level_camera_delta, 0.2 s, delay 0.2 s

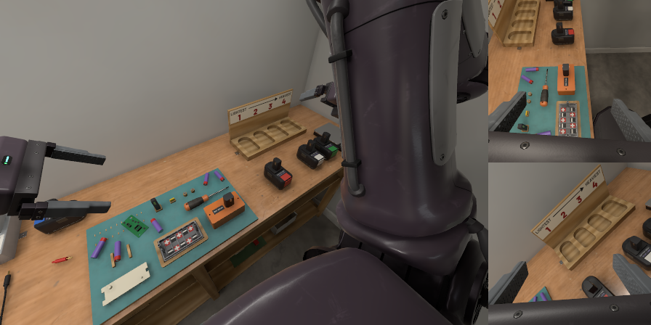R 226 256 494, -28 55 78, 91 41 4, 110. L -268 259 206, 61 68 41, 50 8 -86, 110. Base. Head -35 45. Camera 1545, 0 71 70, 100 0 0

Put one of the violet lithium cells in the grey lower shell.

R501503505499500500500 L501501505500500500500 B500500500
